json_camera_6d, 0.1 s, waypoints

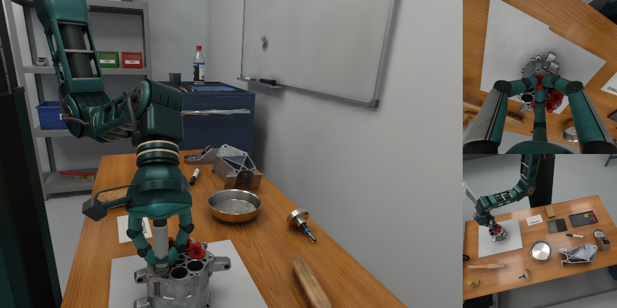R -108 165 462, -4 95 31, -23 -32 92, 10, tips 0 -14 152, 11 6 152, -11 7 152. Base. Camera 427, 3 -95 -31
{"arm": {"position": [-0.108, 0.165, 0.462], "rotation": [-0.973, 0.034, -0.226, -0.225, -0.315, 0.922], "gripper": 0.010, "thumb": [0.000, -0.014, 0.152], "index": [0.011, 0.006, 0.152], "middle": [-0.011, 0.007, 0.152]}, "base": [0.000, 0.000, 0.000]}

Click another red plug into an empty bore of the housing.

{"arm": {"position": [-0.109, 0.164, 0.461], "rotation": [-0.971, 0.041, -0.234, -0.234, -0.312, 0.921], "gripper": 0.010, "thumb": [0.000, -0.014, 0.151], "index": [0.011, 0.007, 0.151], "middle": [-0.011, 0.006, 0.151]}, "base": [0.000, 0.000, 0.000]}
